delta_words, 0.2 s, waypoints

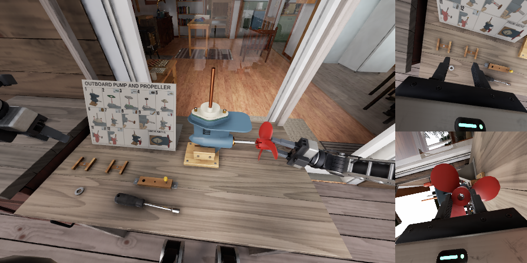R 289 396 324, -90 1 44, 1 100 -1, 42. L -412 277 255, 3 94 34, 100 0 -9, 52. Base. Head 5 45. Camera 510, 0 71 71, 100 0 0

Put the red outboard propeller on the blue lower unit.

R left 3 up 1 away 1 tipaway 0 close 10 L right 0 B500500500
